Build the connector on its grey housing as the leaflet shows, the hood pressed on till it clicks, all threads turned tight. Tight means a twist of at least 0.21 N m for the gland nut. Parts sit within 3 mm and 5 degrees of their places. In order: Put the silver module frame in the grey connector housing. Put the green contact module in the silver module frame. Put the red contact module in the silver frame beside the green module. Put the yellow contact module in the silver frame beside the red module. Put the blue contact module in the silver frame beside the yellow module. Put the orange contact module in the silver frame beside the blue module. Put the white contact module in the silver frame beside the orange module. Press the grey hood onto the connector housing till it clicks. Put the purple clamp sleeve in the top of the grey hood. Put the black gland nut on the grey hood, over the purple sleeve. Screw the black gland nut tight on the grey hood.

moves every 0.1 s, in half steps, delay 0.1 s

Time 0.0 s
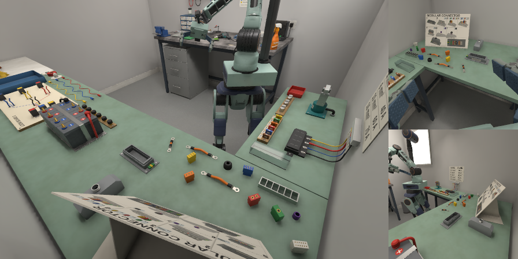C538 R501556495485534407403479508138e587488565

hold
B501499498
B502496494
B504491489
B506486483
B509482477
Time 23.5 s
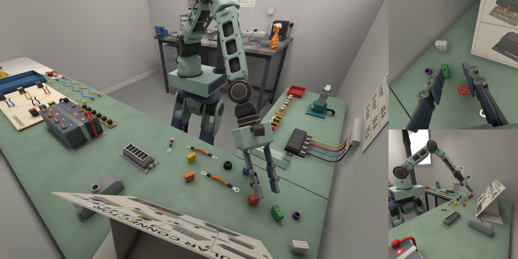C538 R551610322517575436403500474040e519500429

R523498484e501516489
R508498494e498506494
Re499500498
hold
hold
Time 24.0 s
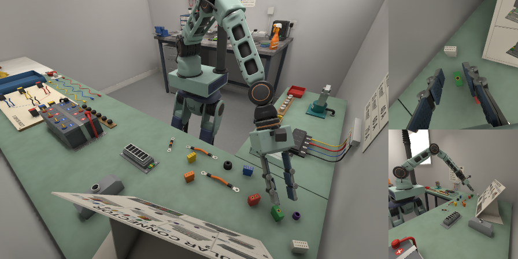C538 R556610320515575436403500477040e519502427

R499520498
R499540498
R499554498498498501500
R500556500
R498552501
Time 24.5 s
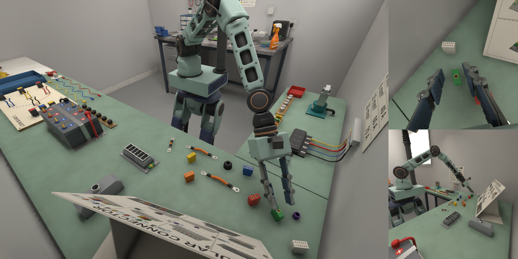C538 R555619319515575436403500477040e526508426

R498542501500500500500
R498524501
hold
hold
R500500500
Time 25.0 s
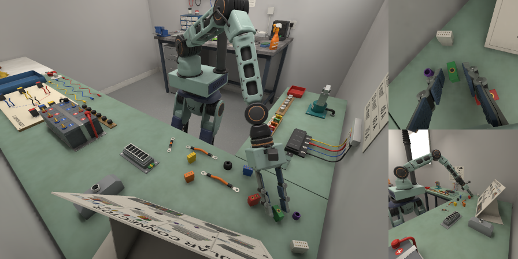C538 R555626319516575436403500476040e530512426

R500500500501500502467
hold
hold
hold
hold
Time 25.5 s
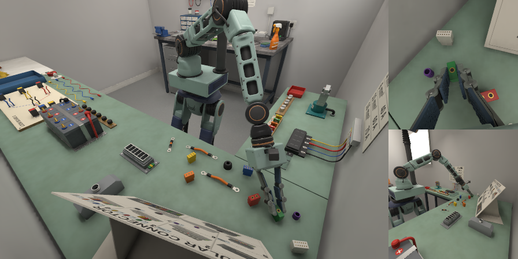C538 R555626319515575436403499476016e529512425

hold
R500496500
R500476500
R497450500
R483426508500504500500
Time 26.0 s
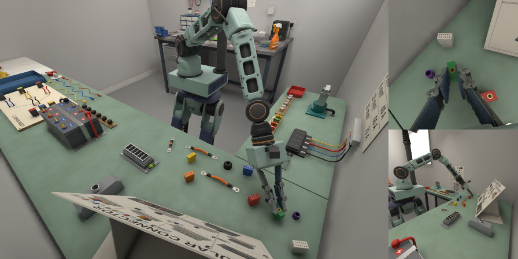C538 R555621319515575436403499477015e526508426

R462414517500508500500
R436434535500514500500
R409464549502522499500
R395484554502526499500
R392492557501528502500
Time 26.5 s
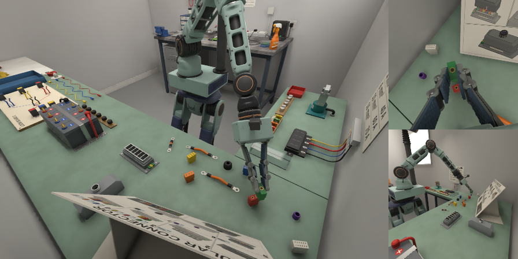C538 R536606329506575434400501492015e525493438

R387496557501528502500
R391496555501528502500
R389496553501528502500
R391496555501528502500
R389494556501528502500
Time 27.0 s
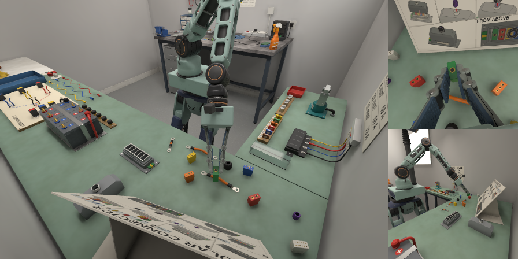C538 R506605345489576435402500518015e531488448

R392494554501526502500
R392496554501526502500
R388494555500528500500
R389494556500528500500
R391494555501528502500
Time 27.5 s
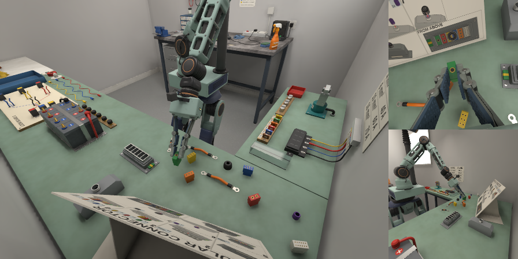C538 R476603360473576440409500541015e529485450

R391496555501526502500
R395502554501526502500
R406516548500524500500
R424534539500520500500e511540456
R454546523e525556450
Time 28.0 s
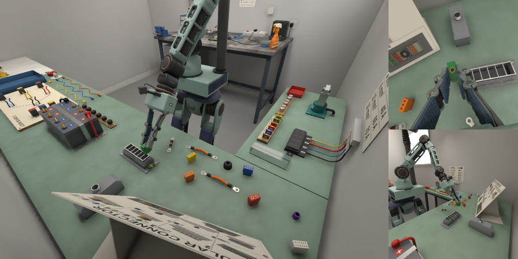C538 R449606374461576448420501561015e526488444

R486548508e526554459
R500530500e516532478
Re507510492
hold
hold
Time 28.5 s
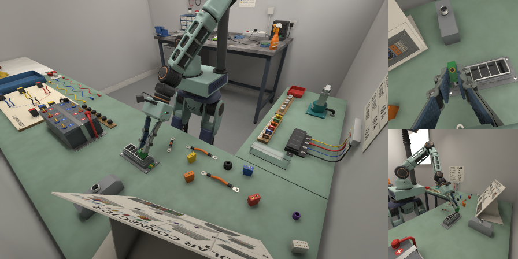C538 R448612375460576449421500562015e530496438

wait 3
R503500500
hold
R500500500
hold
hold
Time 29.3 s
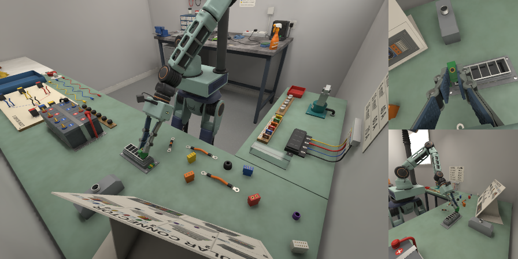C538 R448612375460576449421500561015e530496438

R498500501
R497502505498502501500
R493504508
R497506505
R498510501
R500512500
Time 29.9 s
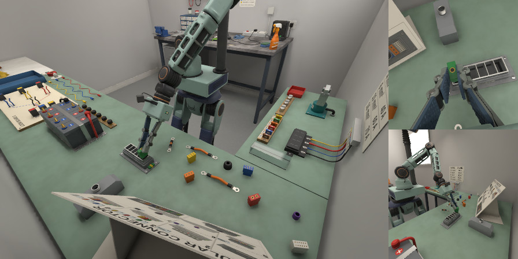C538 R447614376459575448422500562015e532498437

R500512500
R500510500
R500510500
R500512500
R501512502e511518494
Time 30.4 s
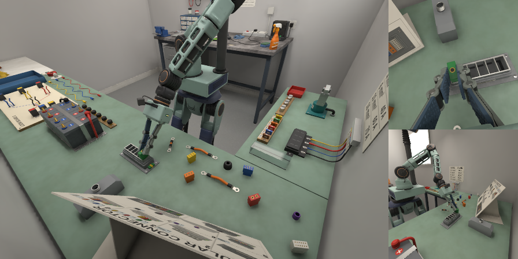C538 R447617376459575448422500562015e533502435

R500512500e515520493
R500512500e512518493
R500508500e506510495
Re503506498
hold
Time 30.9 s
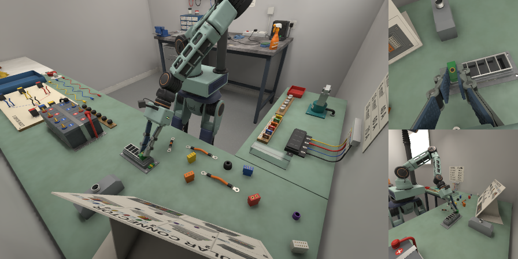C538 R447618376459575448422500562015e535505434

hold
R500504500
R500500500500500500512
hold
hold
hold
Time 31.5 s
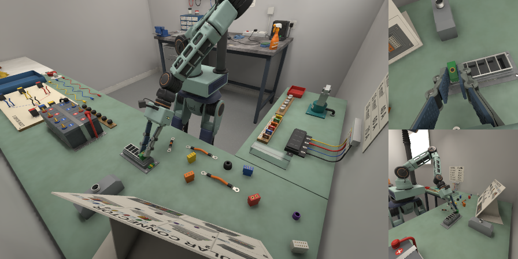C538 R447618376459575448422500562027e535505434

R500496500
R500476500
R503454498501500502532
R529440485500492500500
R559442472500482500500
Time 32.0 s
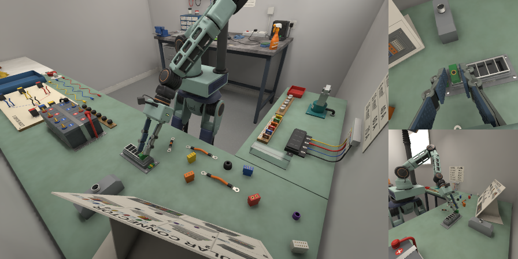C538 R448612375459575448421499562035e533496440

R583466460500476500500
R600492450500472500500
R608504446500468500500
R609506448500466500500
R607506449500468500500e521510507
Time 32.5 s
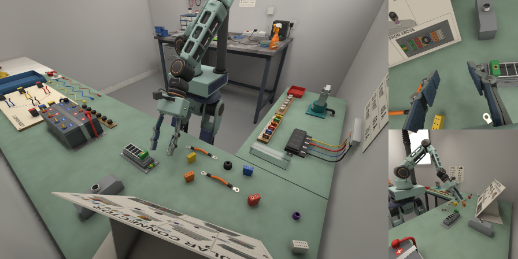C538 R476606362475575439407499537059e536491448

R611508447499468498500e517510502
R607508449500468497500e508508497
R607508449502466499500e505508494
R607508449500466500500e500510490
R610506449499468498500e496510485
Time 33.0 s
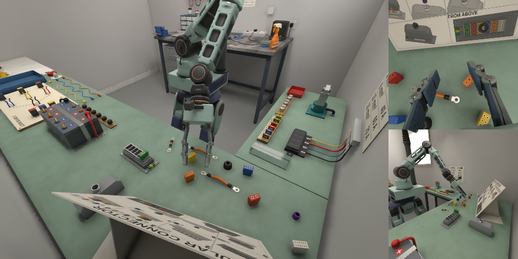C538 R503608349493576435400499510059e539494448

R607506449499468498500e492510481
R606506450500468500500e492514476
R600508452502468499500e489516473
R595506456500470497500
R574504465499476498500
